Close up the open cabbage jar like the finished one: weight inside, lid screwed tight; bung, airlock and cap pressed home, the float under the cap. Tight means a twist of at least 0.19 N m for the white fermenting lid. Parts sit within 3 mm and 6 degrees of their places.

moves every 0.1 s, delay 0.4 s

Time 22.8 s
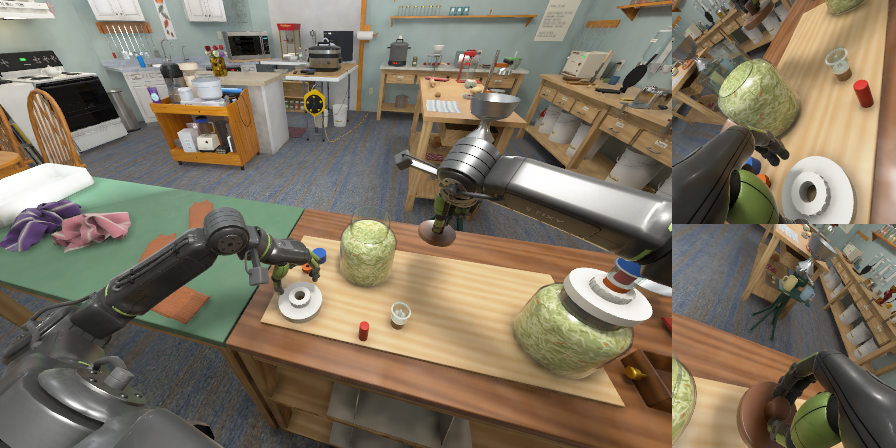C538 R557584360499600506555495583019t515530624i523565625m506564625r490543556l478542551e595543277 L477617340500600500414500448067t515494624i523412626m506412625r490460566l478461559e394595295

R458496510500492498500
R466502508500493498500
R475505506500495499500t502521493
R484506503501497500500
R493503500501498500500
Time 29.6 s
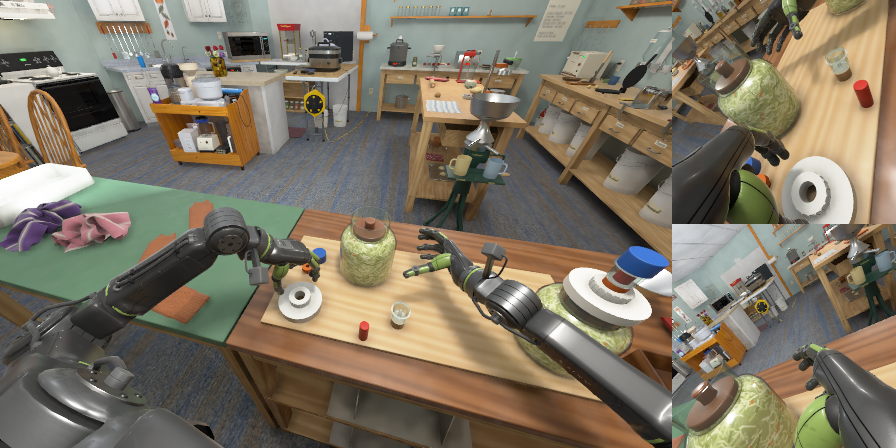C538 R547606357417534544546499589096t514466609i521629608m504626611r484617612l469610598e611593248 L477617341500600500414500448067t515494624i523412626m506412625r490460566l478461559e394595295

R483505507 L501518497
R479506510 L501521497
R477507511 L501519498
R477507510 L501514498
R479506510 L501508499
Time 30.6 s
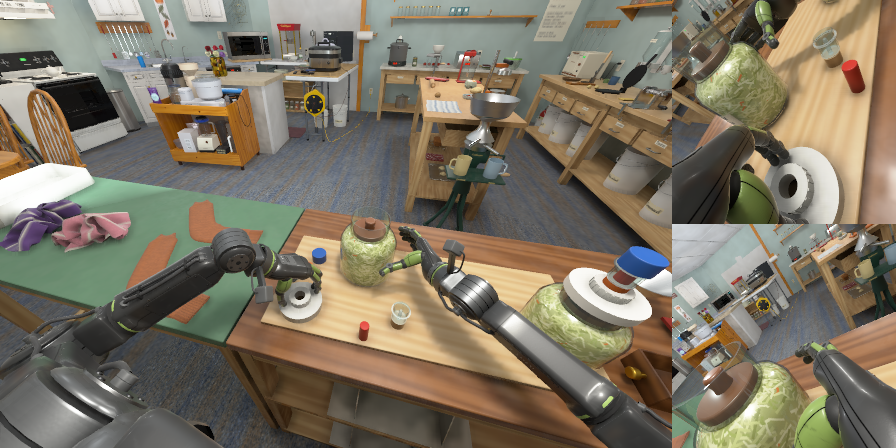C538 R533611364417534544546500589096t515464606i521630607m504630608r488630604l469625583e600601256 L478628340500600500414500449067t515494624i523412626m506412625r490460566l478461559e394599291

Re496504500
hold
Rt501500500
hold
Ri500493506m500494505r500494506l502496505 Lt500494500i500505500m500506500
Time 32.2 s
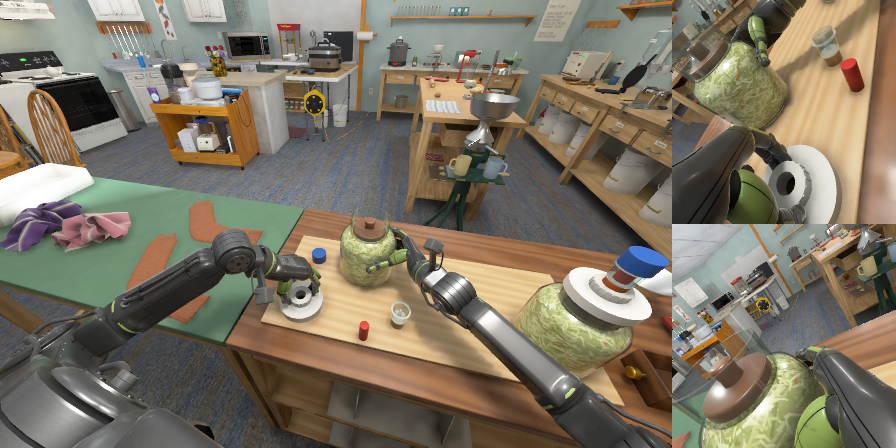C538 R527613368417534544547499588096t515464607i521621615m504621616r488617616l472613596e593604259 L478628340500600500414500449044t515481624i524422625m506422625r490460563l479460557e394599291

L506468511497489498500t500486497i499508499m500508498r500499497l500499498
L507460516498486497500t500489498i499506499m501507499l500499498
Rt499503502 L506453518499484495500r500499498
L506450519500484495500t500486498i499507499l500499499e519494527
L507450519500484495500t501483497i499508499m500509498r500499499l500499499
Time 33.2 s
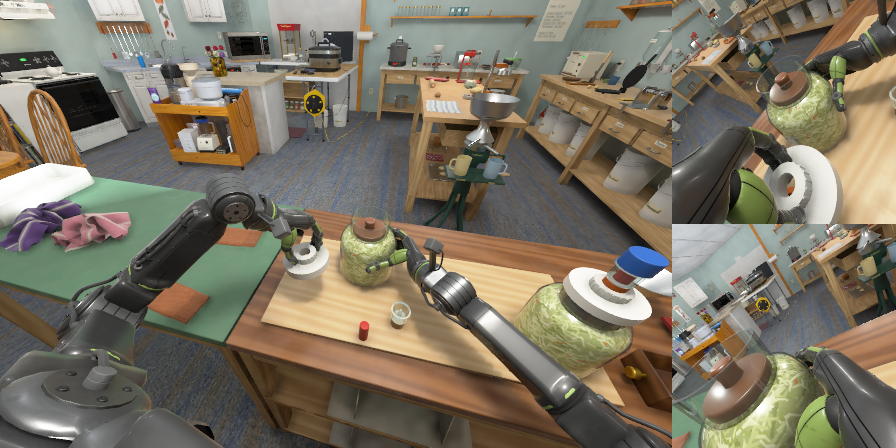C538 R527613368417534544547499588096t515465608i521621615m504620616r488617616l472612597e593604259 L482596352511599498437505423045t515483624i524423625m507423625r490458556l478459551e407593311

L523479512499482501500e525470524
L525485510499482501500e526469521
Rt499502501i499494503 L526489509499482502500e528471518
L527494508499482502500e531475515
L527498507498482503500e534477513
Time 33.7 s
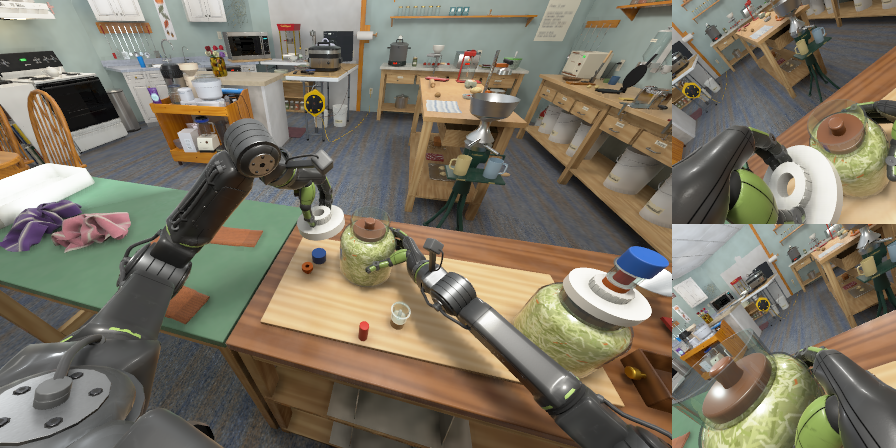C538 R527613368417534544547499588096t515465608i521621615m504620616r488617616l472612597e593604259 L492579362513599501467505406045t515483624i524423625m507423625r490457556l478458551e423581326

L526501505498482504500e534476511
L526502504498482504500e532477508
L527504504498482504500e535475506
Re500499502 L526505503499483504500e533472503
L522506502499485504500t502483497e530475502
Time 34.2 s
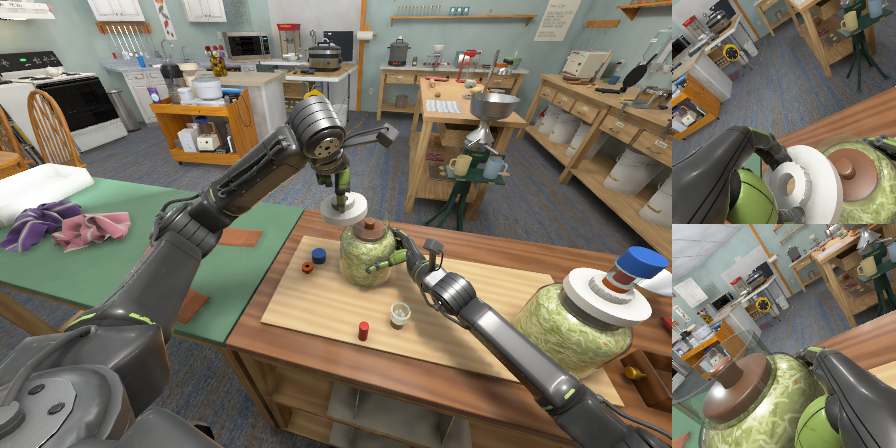C538 R527613368417534544547499588096t515464607i521621615m504620616r488617616l472612597e592605259 L506576367508600501500501400045t515483624i524423625m507423625r490457556l478458551e439567334

Re499496501 L518503502499488503500e525479499
L510502501500493501500e514488499
hold
L499498498500500500500
hold
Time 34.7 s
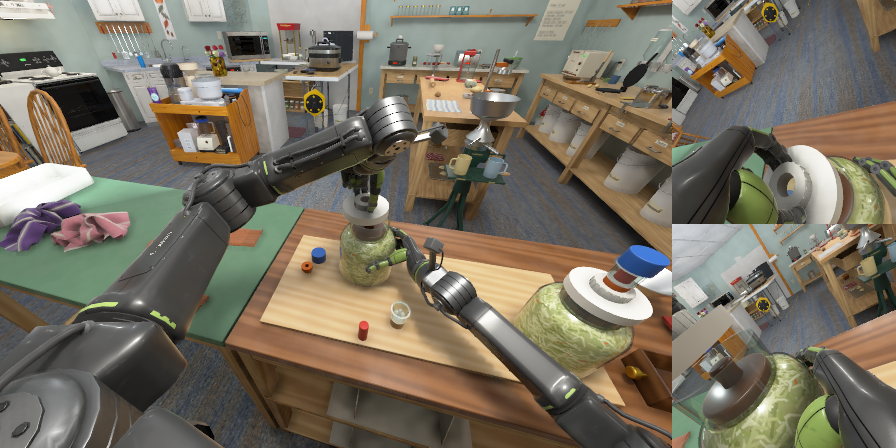C538 R527613368417534544547499588096t515464607i521621615m504620616r488617616l472612597e592605259 L518579369500600500529500404045t515483624i524423625m507423625r490457556l478458551e452556336

hold
hold
hold
L499499499
L498499499
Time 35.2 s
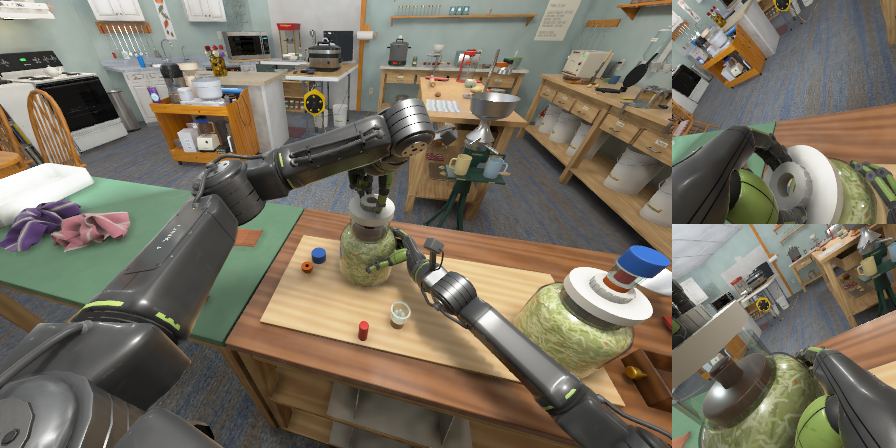C538 R527613367417534544547499588096t515464607i521621615m504620616r488617616l472612597e592604258 L520579369499600500535500406045t516483624i524423625m507423625r490457556l478458551e456552335

Rt501502501i500495503
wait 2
L501502494504500502500e503497500
L502504491508500504500e502491499
Re501497502 L502505493506500503500e502492499
L500506497e502497500
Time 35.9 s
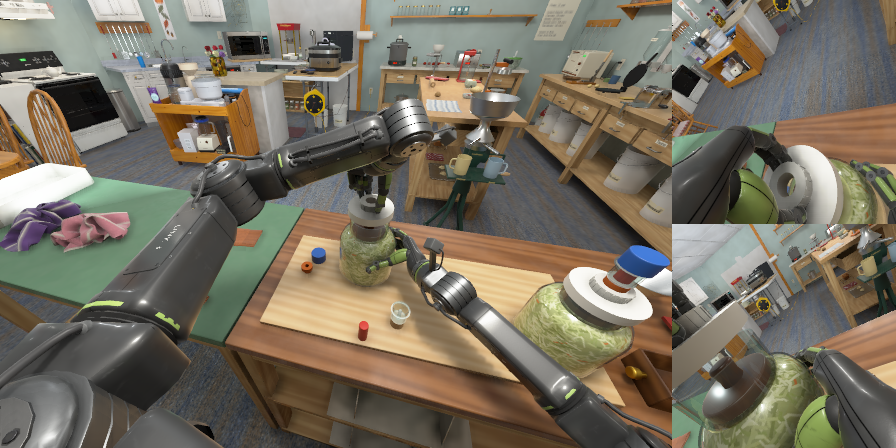C538 R527613367417534544547499588096t515464606i521621615m504620616r488617616l472612597e592604258 L520579370499600500535500406045t516483624i524423625m507423625r490457556l478458551e456552335

L499503502e500495500
L497504504e499497500
L497501503499500499500e499496500
R498499499 L498501502497500499500e499495500
L498502502495500498500e499496500
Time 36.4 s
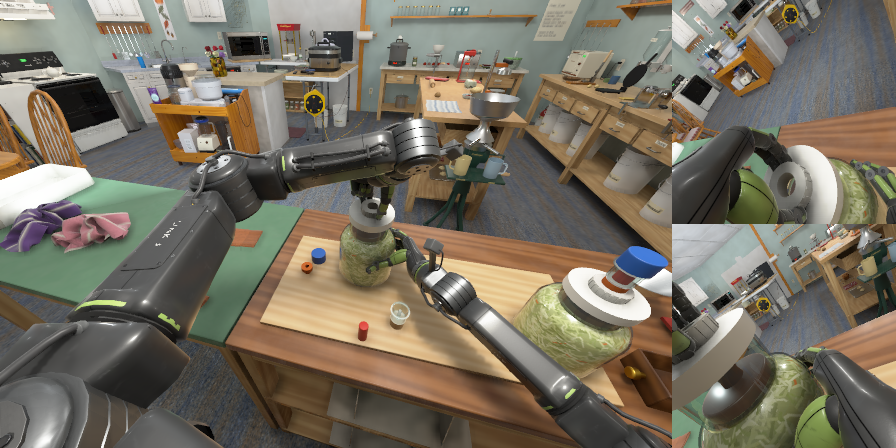C538 R527613367417534544547499588096t515464606i521621615m504620616r488617616l472612597e592604258 L521583368495600507534508406045t516483624i524423625m507423625r490457556l478458551e456549335

L499502501494500497500e497494499
L499502500
Rt499503502i500495502r500499500 L499501499e501497500
L500501499e501497500
hold
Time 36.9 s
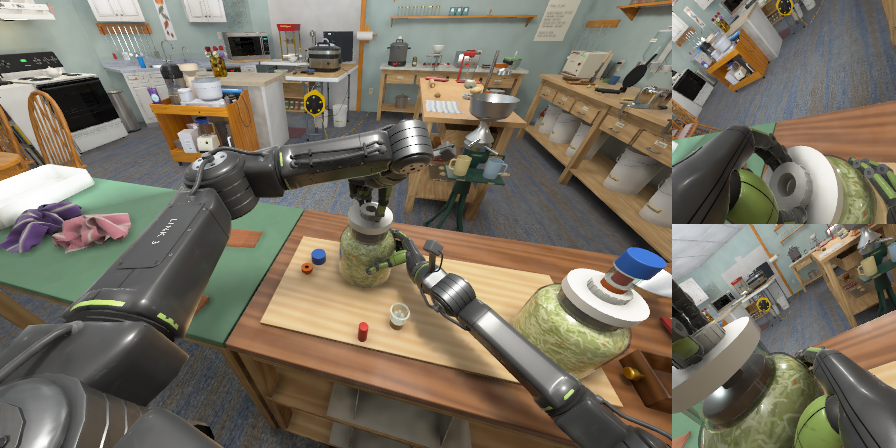C538 R527613367417534544547499588096t515464606i521621615m504620616r488617616l472612597e592604258 L520585369497600500534501406045t516483624i524423625m507423625r490457556l478458551e454547335

hold
hold
L499500499500521500500
L499499499500543499500
Rm500498501r501500500 L499499499500553498500e453507497
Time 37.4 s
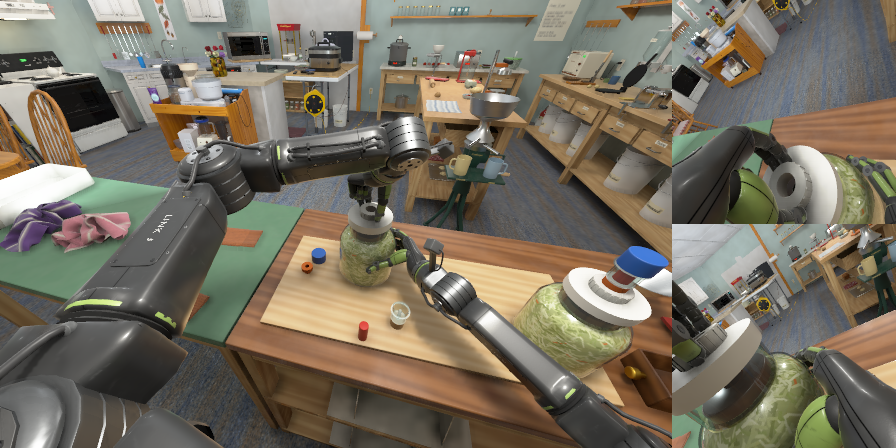C538 R527613368417534544547499588096t515464607i521621615m504620616r488617615l472612597e592604259 L520585369498600499535500406045t516483624i524423625m506424625r490457556l478458551e454546335

L499499499500553499500
L500499499500553499500
L501499499500552499500
L500498499500551499500
L500499498500549499500
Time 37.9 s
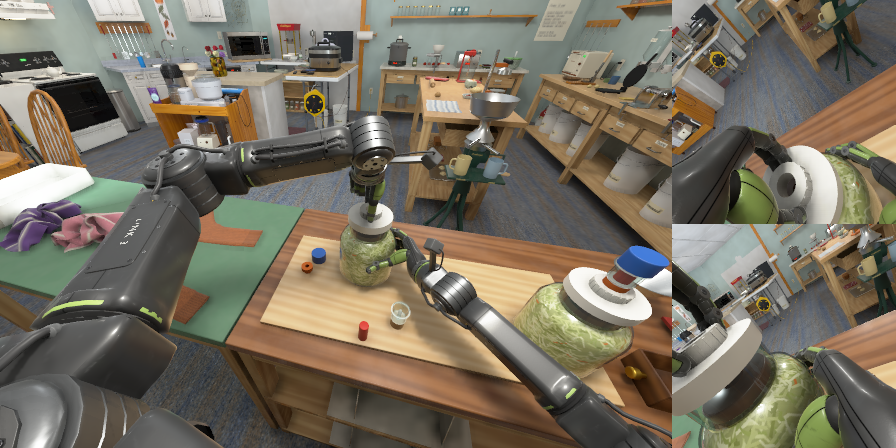C538 R527613367417534544547499588096t515464607i521621615m504620616r488618615l472612597e593604259 L520585369499600499475499403045t516483624i524423625m506424625r490457556l478458551e441547335

L501499498500548499500
Rt500503502r499498501 L501498498501547500500e517507505
L500498498501549500500
L500499498500552499500t499483497i498508499
L500499498500552499500
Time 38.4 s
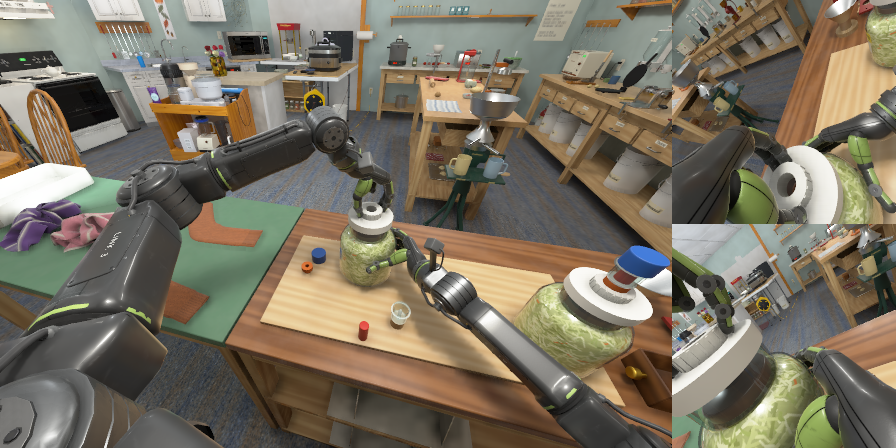C538 R527613367417534544547500588096t515464607i521621615m504620617r488618615l472612597e593604258 L520585369499600499407499462045t516483624i524423625m506424625r490457556l478458551e430553333

L501499498501551500500
L501498497501539500500
L500498497500520500500
hold
hold
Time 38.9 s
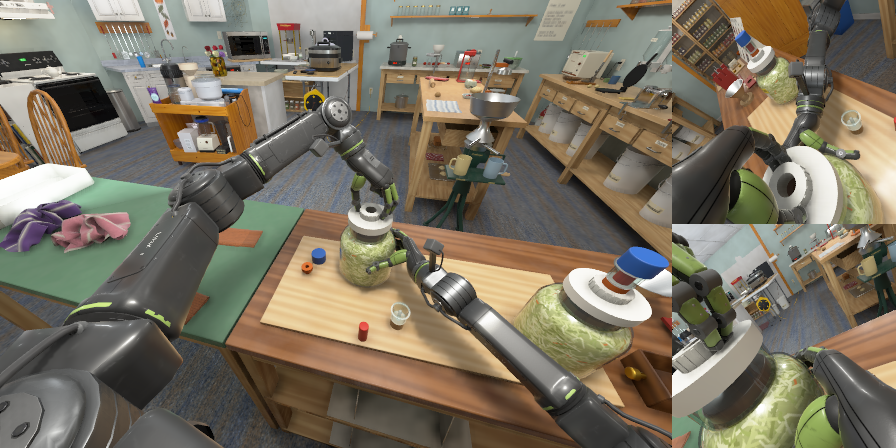C538 R527613367417534544547499588096t515464607i521621615m504620617r487617616l472612597e593604258 L521585369500600499419500559045t516483624i523423625m506424625r490457556l478458551e452555336

hold
L500497498t500491499i500503500m500504499
L500496498501500500500t501500500i501500500m500501500
L500495498t500502500i500498500m500498500
L500495498500497500500t500504500i499496500m500496500
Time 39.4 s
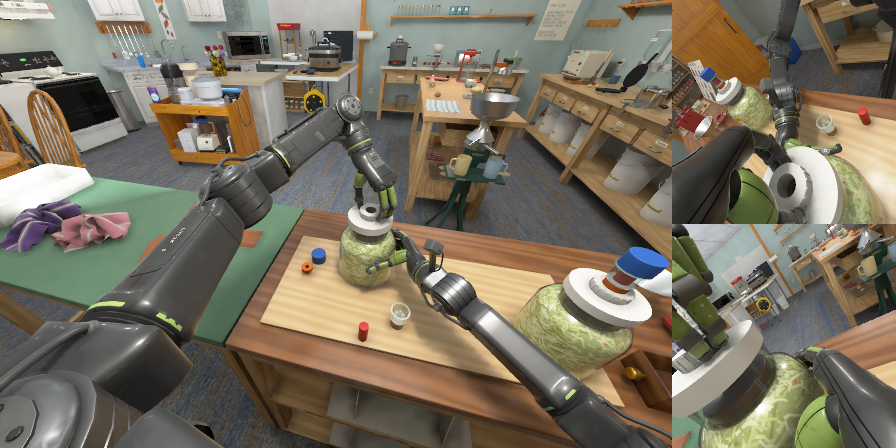C539 R527613367417534544547499588096t515464607i521621615m504620617r487617616l472612597e592604258 L520585369500600499430501572045t516484624i523423625m506424625r490457556l478458551e458554335

L499496499500480500500t499506500i499492500m500492500r500501502l500501501e477501502
Ri499495502m500499500r501499501 L499499499500462500500t499506500i500495500r500503503l501503503
L497499499500452500500t499503500r500502506l501502505
L498499499500449500500r500501504l501501503
Rr501497501 L499499499500449500500t500499500l500500502
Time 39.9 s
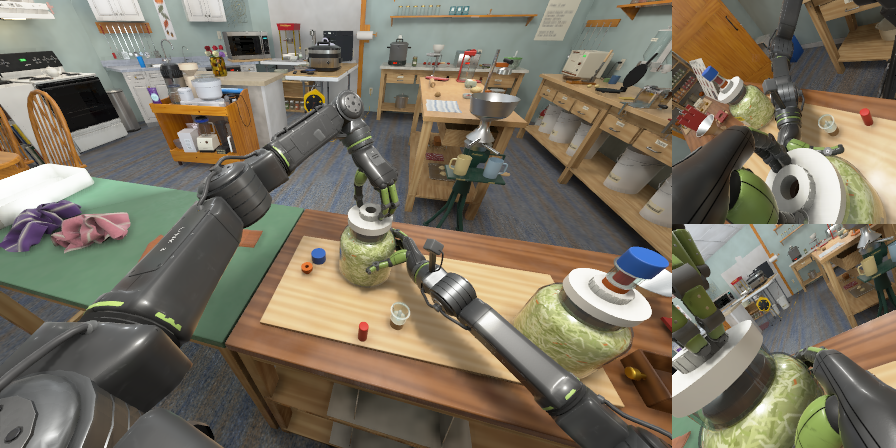C538 R527613367417534544547499589096t515464607i521621615m504620617r487617616l472612597e592604258 L521584369500600500423500563055t516489625i523419626m506419626r490457556l478459551e454553335

L500500498500451499500r500500502l500500502e471492494
L500499498500452499500
L500499498500452499500r500500502
L500499499500452500500r500500502l500500502
L500499499500449500500
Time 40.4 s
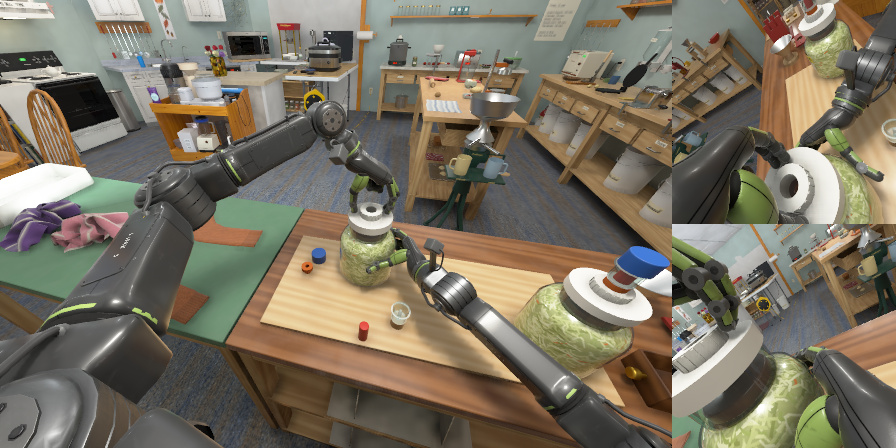C538 R527613367417534544547499589096t515464607i521621615m504620616r488617616l472612597e593604258 L521584369499600500402499478061t515491625i523416626m506415626r490459562l478461556e432554333

L501500499500448500500r500500502e527487505
L501501499500447500500l501500501
L500501498500447500500
L500501498499447501500e547492503
L499500498499456501500e541488500
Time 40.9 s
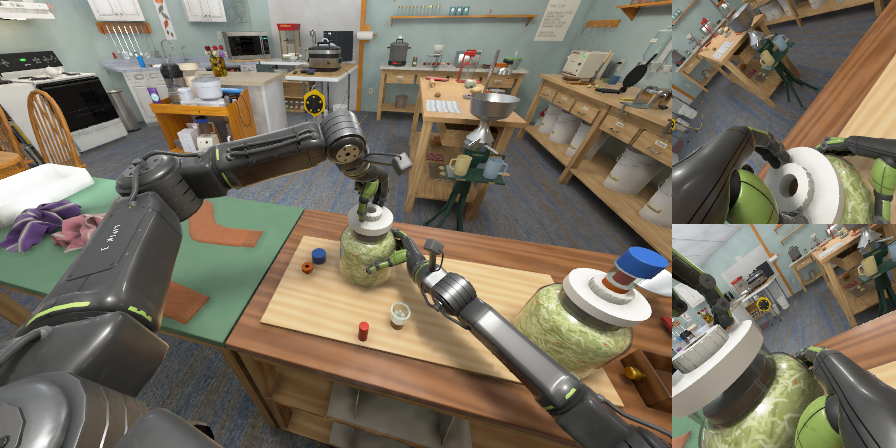C538 R527613367417534544547499589096t515464607i521621615m504620616r488617616l472612597e593604259 L520585369499600499458499409060t515491625i523416626m506415626r490460565l478461559e434548334

L499499498500477501500
hold
hold
L499499499
Ri500495503r499498501 Lt500490500i500510500m500510500
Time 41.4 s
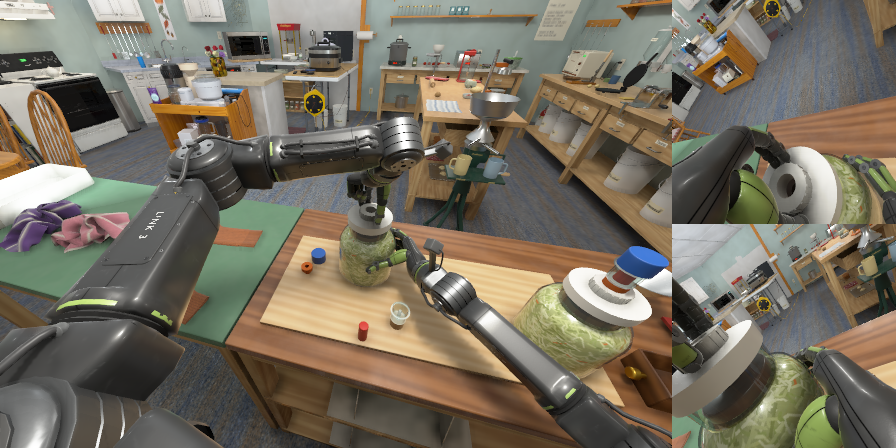C538 R527613367417534544546499589096t515464607i521621615m504620616r488617616l472612597e592604259 L520585369500600500534500406060t515491625i523416626m506415626r490459566l479461559e452543335

Lt500492500i500503500m500504499
Lt500498500i500502500m500503500
Lt500499500i500503500m500502500
Lt501483497i500511498m500510498r500500499l500500499
Lt502468492i499518497m500517496r500500497l500500497
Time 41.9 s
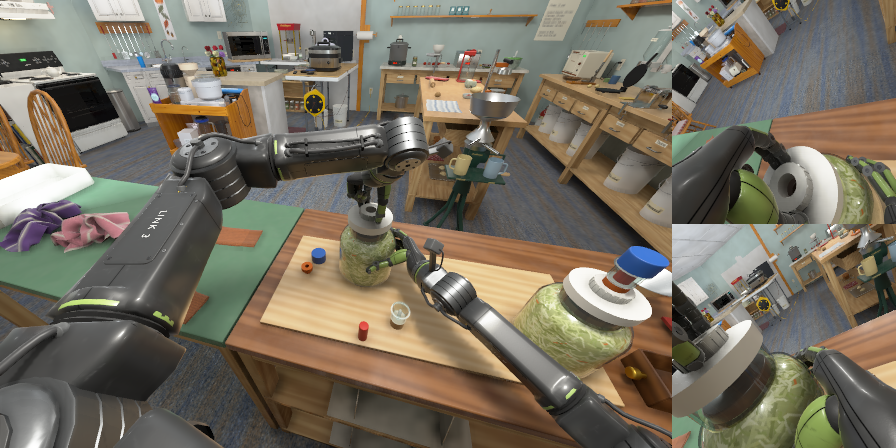C538 R527613367417534544547499588096t515464607i521621615m504620616r488617616l472612597e592604258 L520585369499600500535500406051t515487625i523421626m506420626r490459566l479461559e453543335

Lt503463489i498520496m500518494
Lt502469491i498517496m500515495r500500497l501500497
Lt502471493i498516497m500515496r499500497l501499498
Lt502476495i499514498m500513497l501499498
L500499499500510500500t501481496i499511498m500511498r500500497l500500498
L500500499500530500500t501485497i499509498m500508498l500500498
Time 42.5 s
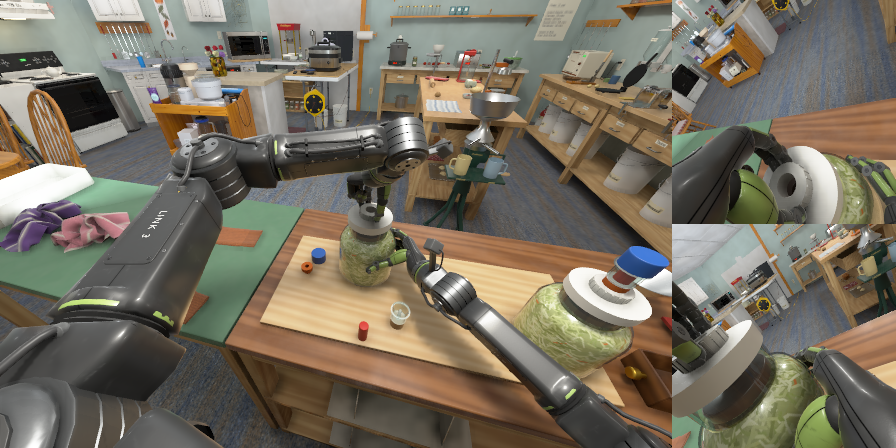C538 R527613367417534544547499588096t515464607i521621615m504620616r488617616l472612597e592604258 L520585369499600499534500406044t515483624i524424625m506424625r491460563l479461557e453543335

L500500499500546500500t501489498i499507499m500507498r500499497l500500498e462506499
L500500499500552500500t501490499m500506499l500499498
L500500499500552499500t501488499
L500500498500551499500t501484498i499508499m500508499r500499498l500499499e470510495
L500500498500550499500t501482497i499509499m500508498l500499499
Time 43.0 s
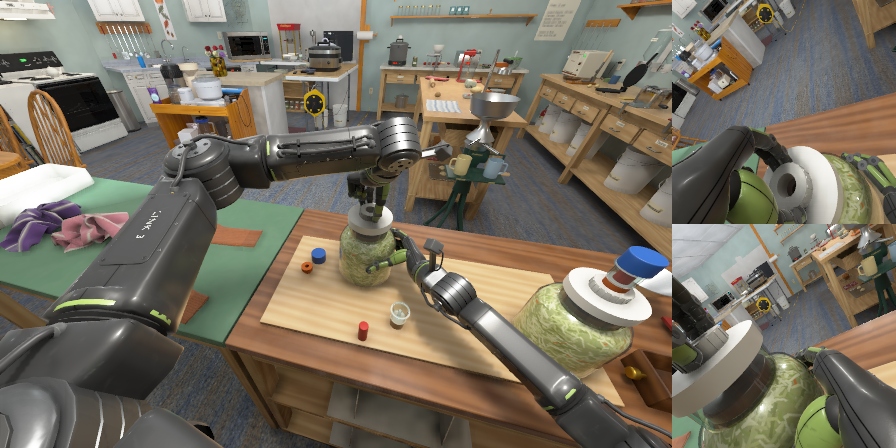C538 R527613367417534544547499588096t515464607i521621615m504620616r488617616l472612597e592604259 L520585369499600499516500401044t515483624i524424625m506424625r490460559l479460554e447543335

L500499499500548500500t501483497r500499499
L500499499500546500500t502484498r499499499
Rm499498501r501498501 L500500499501546499500
L500500498501548499500t501486498i499508499m500507499
L500500498500550500500t500486498i499507499
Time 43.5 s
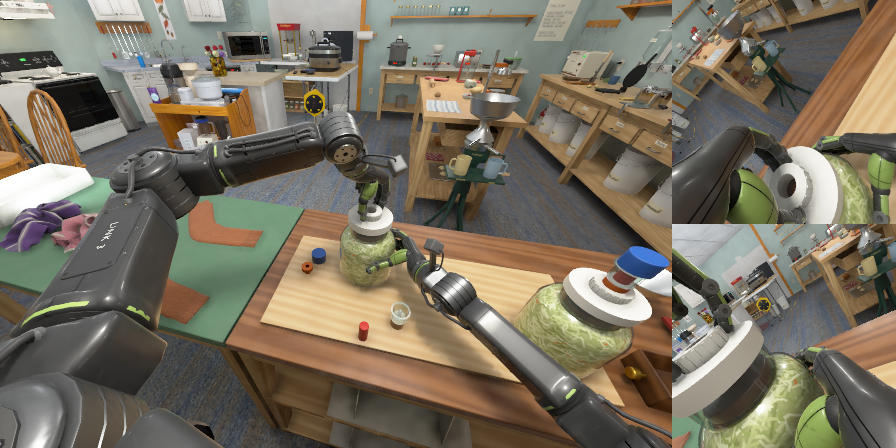C538 R527613367417534544547499588096t515464607i521621615m504620616r488617616l472612597e593604258 L520585369499600499423498436045t515484624i524424625m506424625r490458556l478459551e429550333

L500500499500552500500t500487498m500506499
L500500498500552500500
L500500498501550500500t499488498
L500499498501536500500t499487498
L500499498500516500500t499486498
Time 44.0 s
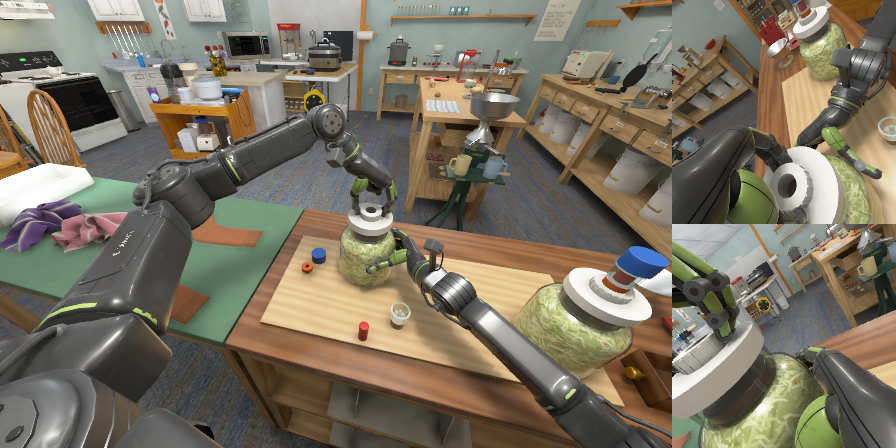C538 R527613367417534544547499588096t515464607i521621615m503620617r488617616l472612597e593604258 L521585369499600499400499509045t516484625i524424626m506424626r489457556l478459551e436555334

Lt499484498
Lt499485498
Lt500487498
Lt500494499i500503499m500503499
Rm501499500 L499498499t500501500i500499500m500499500
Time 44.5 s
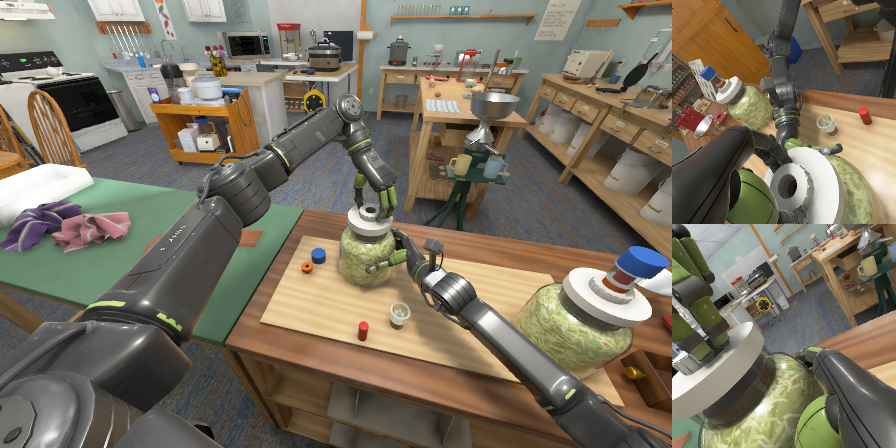C538 R527613367417534544547499588096t515464607i521621615m503620617r488617616l472612597e592604258 L521585369500600499431501572045t516485625i524424626m506425626r489457556l478459551e458553335

L499496499t500503500i500497500m500497500
Lt500504500i500496500m500496500
L500496498501486500500t500507500i500492500m500491500r500502502l500501502e481499501
L499497498501467500500t499504500i500494500m500493500r500502506l501502505e457504502
L497498499500454500500m500496500r500501504l500501504
